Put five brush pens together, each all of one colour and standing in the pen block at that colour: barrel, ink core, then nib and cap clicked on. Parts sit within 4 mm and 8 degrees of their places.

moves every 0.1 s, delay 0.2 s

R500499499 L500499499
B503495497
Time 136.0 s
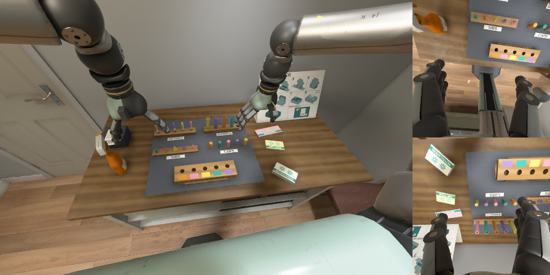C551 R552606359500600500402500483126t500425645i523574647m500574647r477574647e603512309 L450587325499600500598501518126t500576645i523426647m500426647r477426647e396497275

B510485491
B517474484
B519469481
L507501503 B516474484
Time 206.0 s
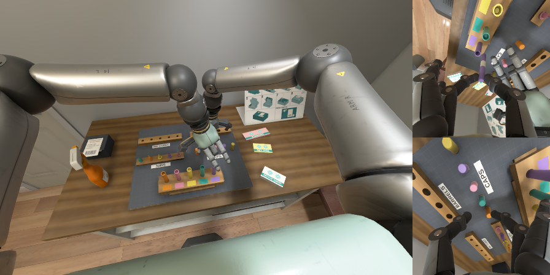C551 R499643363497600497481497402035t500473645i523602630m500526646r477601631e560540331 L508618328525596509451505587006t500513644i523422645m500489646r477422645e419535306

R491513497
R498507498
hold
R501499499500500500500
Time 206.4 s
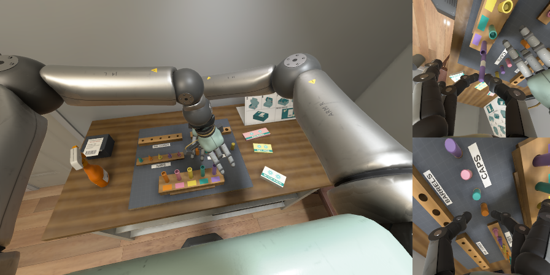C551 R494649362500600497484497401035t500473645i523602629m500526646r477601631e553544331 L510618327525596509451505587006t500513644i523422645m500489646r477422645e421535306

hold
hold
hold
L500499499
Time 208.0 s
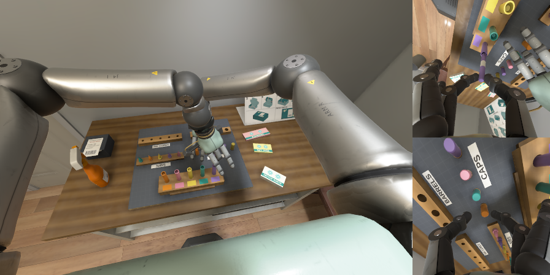C551 R494649362500600497484497401035t500473645i523602629m500526646r477601631e553544331 L509621326525596507451506587006t500513644i523422645m500489646r477422645e421537306

L499532499
L499521499
hold
hold
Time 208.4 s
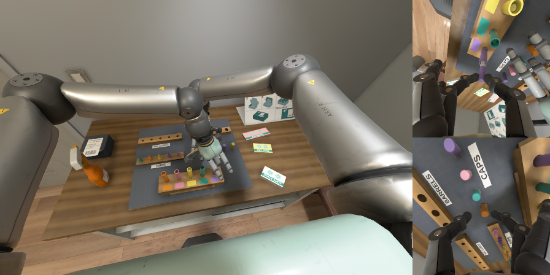C551 R494649362500600497484497401035t500473645i523602629m500526646r477601631e553544331 L509634326525597507451506587006t500513644i523422645m500489646r477422645e421545307

L500499498
L500501498t500493497m500511495
L500508499t500498499m500504499e500503501
L500515499t500501500m500499500e501506501
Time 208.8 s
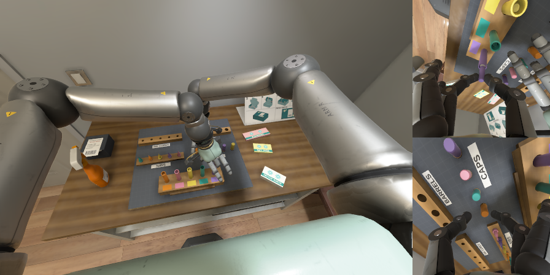C551 R494649362500600497484497401035t500473645i523602629m500526646r477601631e553544331 L509634326525596507451506587006t500513644i523422645m500489646r477422645e421546308

L500515499
L500511499t500501500
L500504500t500501500m500500499
Lt500503500m500497500
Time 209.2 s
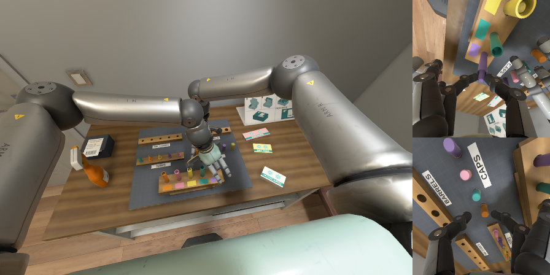C551 R494649362500600497484497401035t500473645i523602629m500526646r477601631e553544331 L509640326525596507451506587009t500515644i523422645m500487647r477422645e422548308

Lt500508500i500492496m500492500r500492496
R501499499 L499499498t500511500i500486492m500488500r500484491
R507500500 L500492499t500507500i500486492r500483490
R516501502e509497500 L498485501t500503500i500487491m500496500r500485490
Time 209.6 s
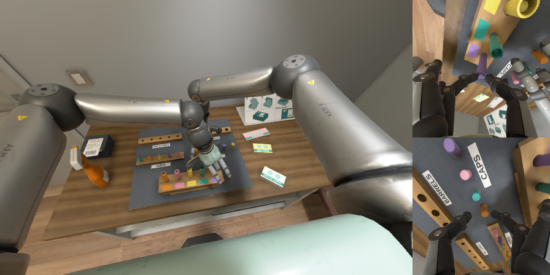C551 R494649362500600497484497401035t500473645i523602629m500526646r477601631e553544331 L509641326525596507451506587015t500518645i523421645m500485646r477421644e422549308

R527502503 L490482506499500501500i500488491r500490492
R534502504 L480483513i500490492r500493495
R537503505 L469487521499500502500
R530505505 L461494526498500504500r500498498
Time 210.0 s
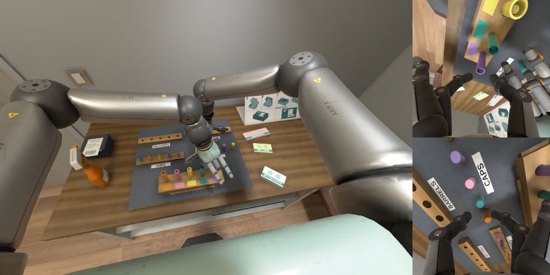C551 R500649363500600497484497401035t500473645i523602629m500526646r477601631e558543331 L508636327525597507451506587030t500524645i523404634m500477646r477402633e421545307

R511506501 L457498529498500504500r500499499
R488505497 L457499529498500503500
R469503493 L455499529498500504500
R458502491 L456500527498500504500e494492497
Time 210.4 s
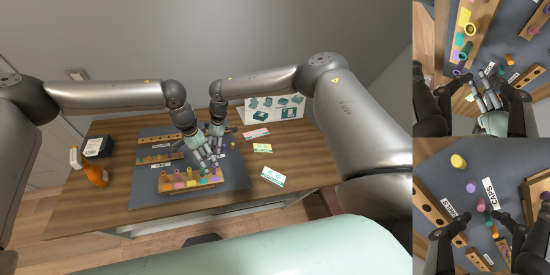C551 R511651366499600497484497401035t500473645i523602629m500526646r477601631e566543331 L492633338521598504451507587030t500524645i523398630m500477646r477398630e413542305

R457502491 L456503522499499504500
R462503492 L455506517499499504500
R473503494 L454511510498500504500
R483503495 L453515504498500504500
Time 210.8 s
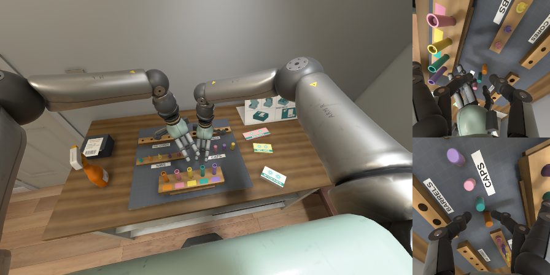C551 R496653363500600497484496401035t500473645i523602629m500526646r477601631e554546331 L473634350515599501450507586030t500524645i523398629m500477646r477397629e409539303

R493502497 L453518497499500504500
L454520493499500504500
L455522491498500504500
L457522491498500504500e489508494
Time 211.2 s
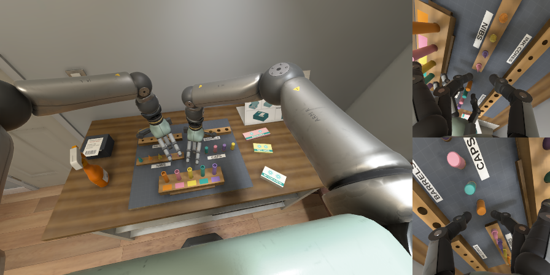C551 R488655361500600497484497401035t500473645i523602629m500526646r477601631e546548330 L450641352509600498450506586030t500524645i523398629m500477646r477397629e400542298

R500499499 L461523492498500504500e492508496
L470522493499500503500e494510497
L481520495
L491515497
